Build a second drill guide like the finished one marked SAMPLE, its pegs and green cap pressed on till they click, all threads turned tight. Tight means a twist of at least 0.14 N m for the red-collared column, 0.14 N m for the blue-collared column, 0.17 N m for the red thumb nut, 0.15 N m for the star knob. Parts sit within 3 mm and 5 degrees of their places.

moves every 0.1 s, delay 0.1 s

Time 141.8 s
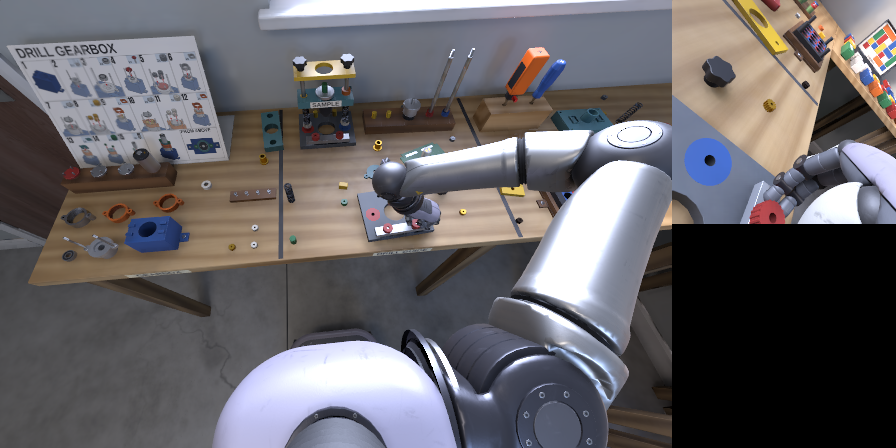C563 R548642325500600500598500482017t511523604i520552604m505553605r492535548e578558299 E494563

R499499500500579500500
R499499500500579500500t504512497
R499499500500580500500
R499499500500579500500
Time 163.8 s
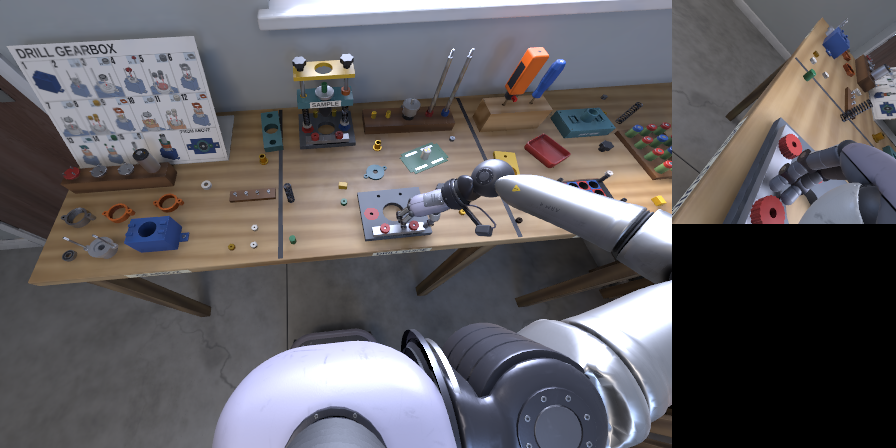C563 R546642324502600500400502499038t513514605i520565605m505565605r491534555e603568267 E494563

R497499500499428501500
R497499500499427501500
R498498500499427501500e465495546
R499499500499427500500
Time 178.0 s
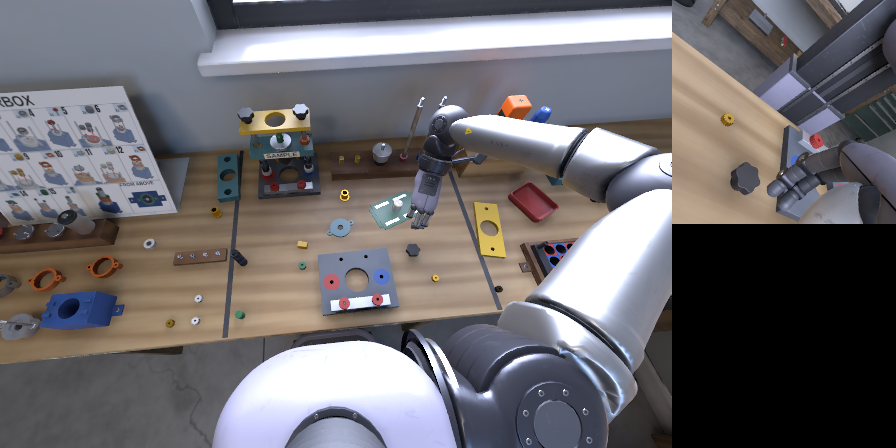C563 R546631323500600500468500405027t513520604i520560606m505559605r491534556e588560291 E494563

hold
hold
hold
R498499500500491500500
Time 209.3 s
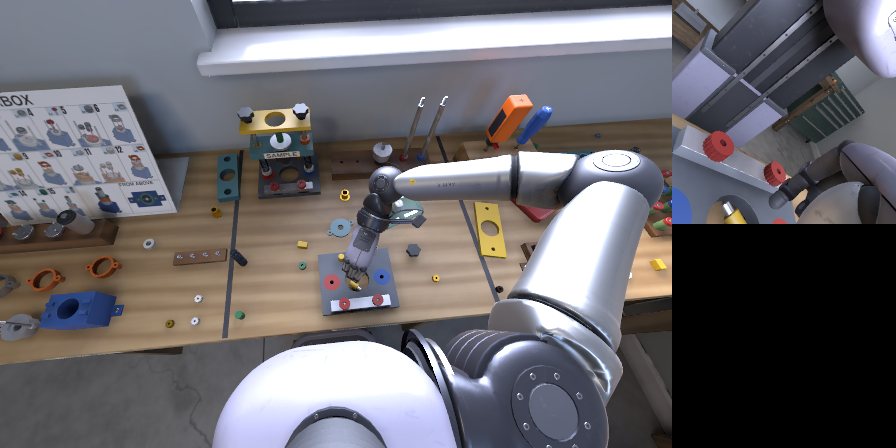C563 R510639292488597479452476415010t513523605i513554605m505537563r492533556e581567298 E494563

hold
hold
hold
hold
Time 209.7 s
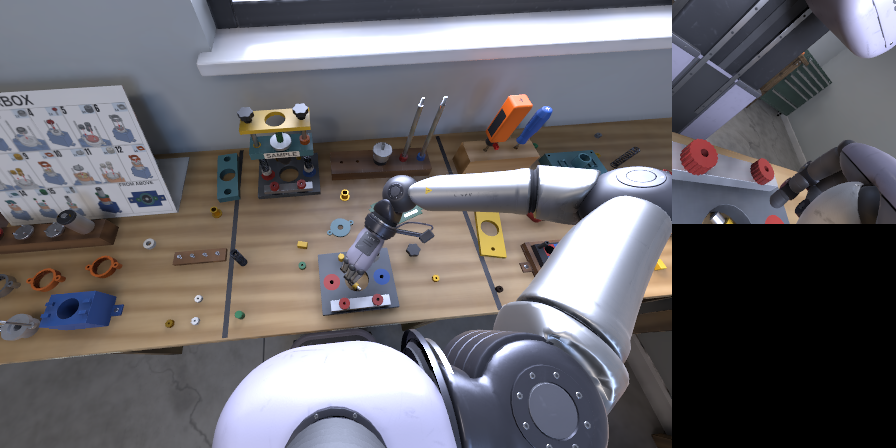C563 R509639290483596479440473425011t513523605i513555606m505537563r492534555e587568293 E494563

R500507499506500495500
R500515499511500490500
R500519500512500490500
R499519500510500492500
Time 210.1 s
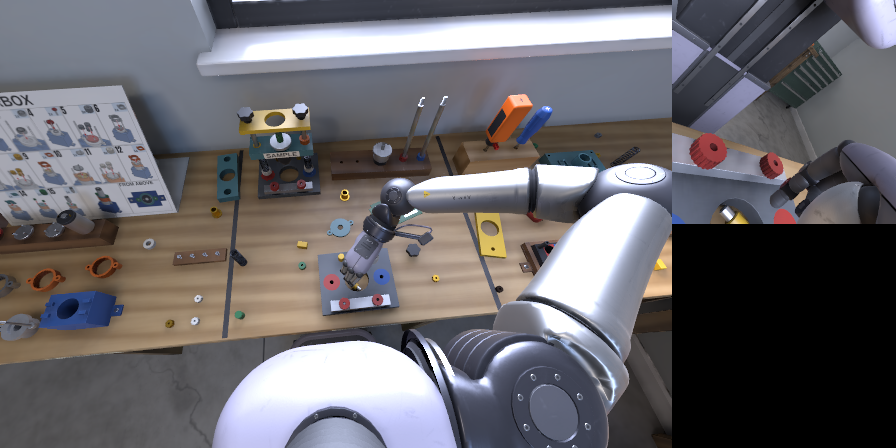C563 R509642290489598486438482424011t513523605i513555606m505537563r492534555e586567293 E494563

R500515500
R500511500
R500507500
R499505500
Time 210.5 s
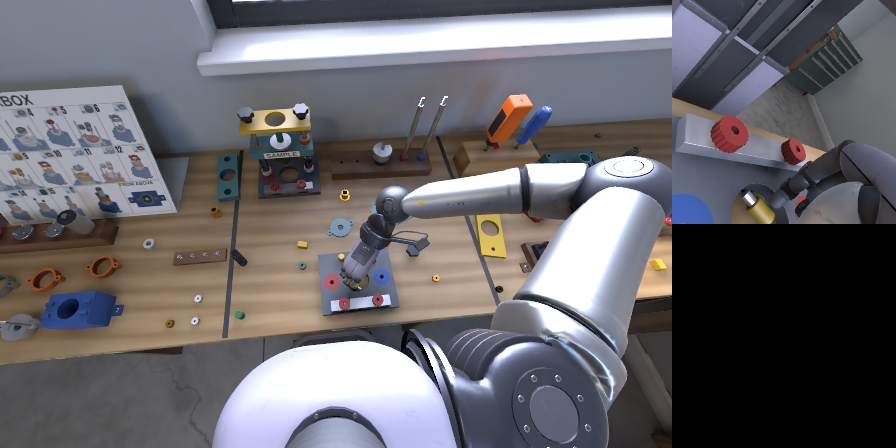C563 R510646291494599492438490423011t513523605i513555606m505537563r492534555e584567295 E494563

R499502500501500499500
R499501500502500498500
R500499500505501496500
R500498501507501495500
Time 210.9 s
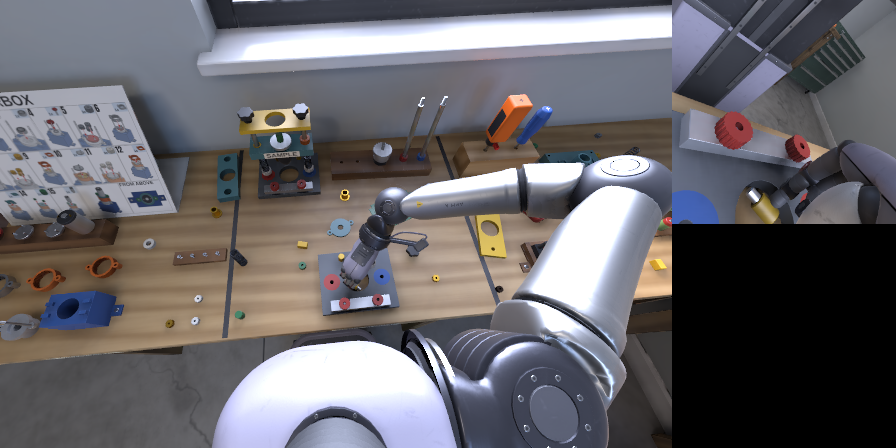C563 R510647291495600493437492422011t513523605i513556606m505537563r492534555e584567296 E494563

R500497501509500493500
R501497501511500491500
R501497502512500490500
R501497502513500490500
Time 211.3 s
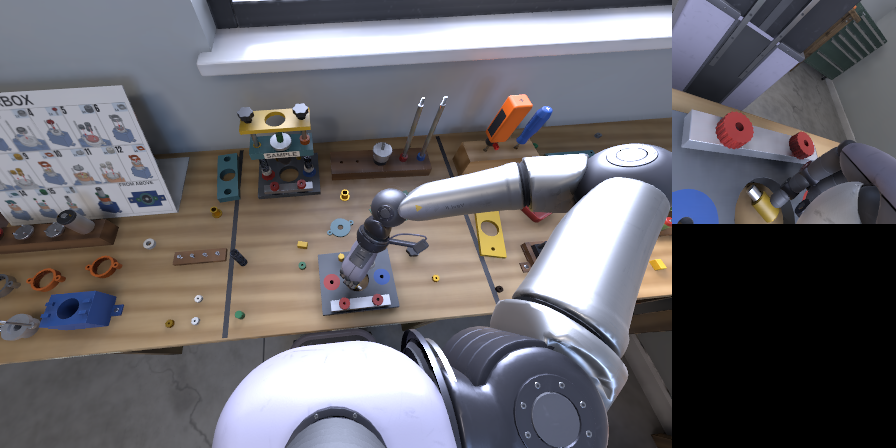C563 R510646291503600503437504423011t513523605i513556606m505537563r492534555e583563297 E494563

R501497503511500491500i500499499
R502498503509500493500e492489504
R502499504506500494500
R502500503505500496500
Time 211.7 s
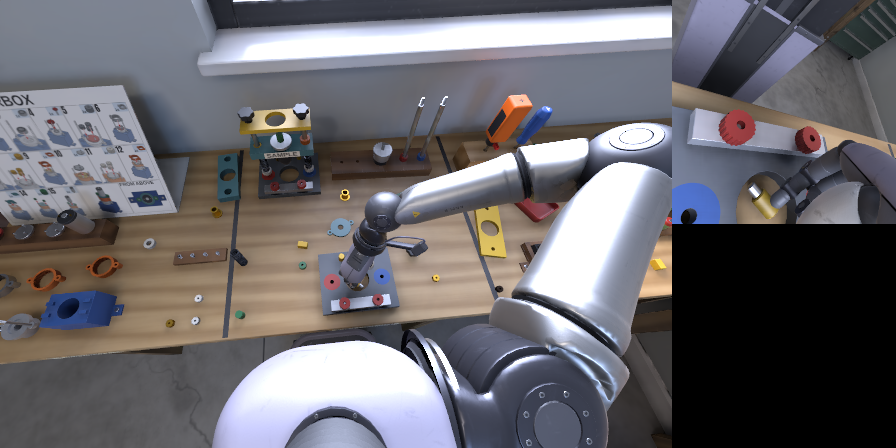C563 R511646293512598515438519424011t513522605i513555605m505537563r492534555e579557298 E494563

R502500503503500497500
R502500502503500498500
R501500502i500502501
R501500502501500499500
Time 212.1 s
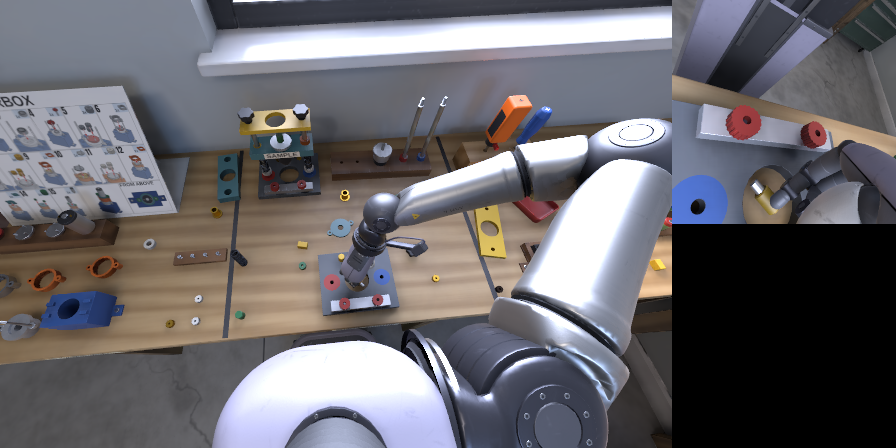C563 R512646294515597519439524425010t513522605i513554604m505537563r492534555e578556299 E494563

Ri500503501
hold
R499499500i499503501
R499498499
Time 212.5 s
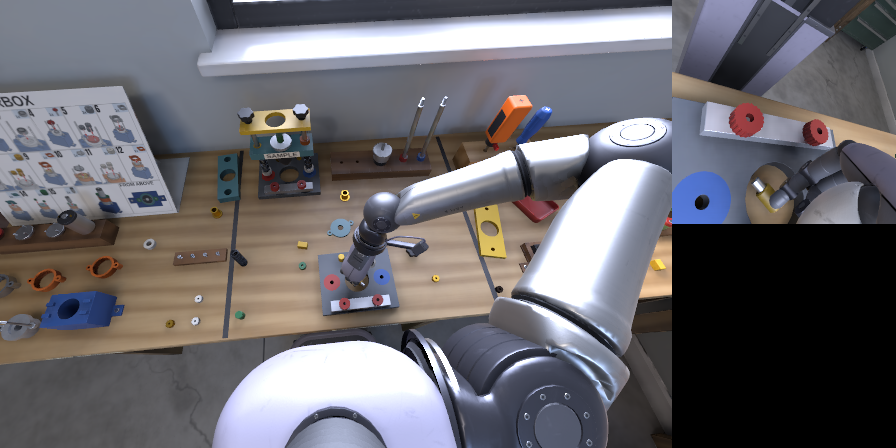C563 R513646294515597519439524425010t513522605i513554605m505537563r492534555e578556299 E494563

R499496499i499503501
R499494499
R499491500
R499488500i500499500
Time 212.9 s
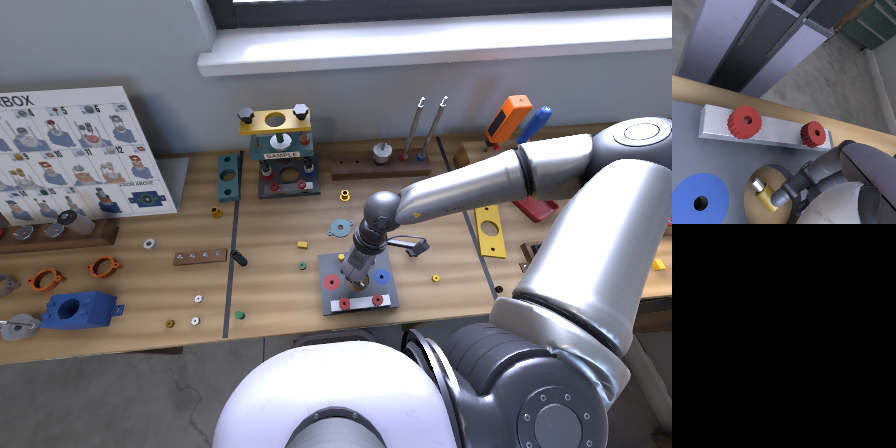C563 R513644294515597519439525425012t513522605i512557606m505537563r492534555e579555298 E494563

R499486499
R499485499
R499488499
hold
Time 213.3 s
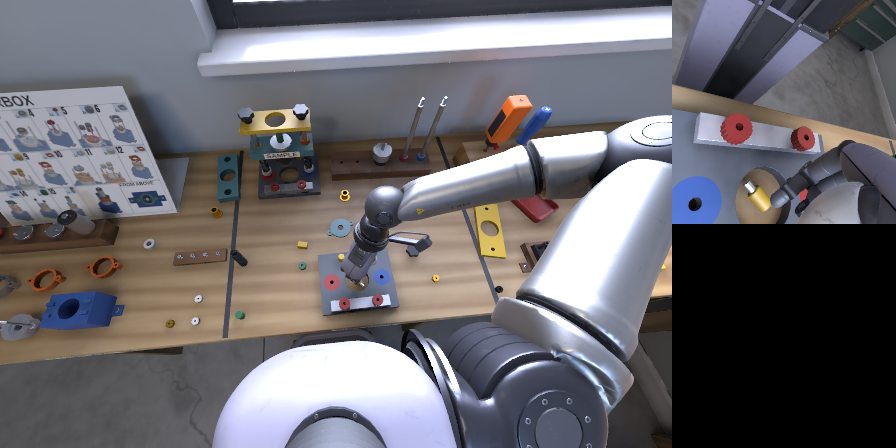C563 R513640294515597519439525425011t513522605i512556606m505537563r492534555e580554297 E494563

R499497500
hold
hold
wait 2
R499499499500487501500t500502500i500498500
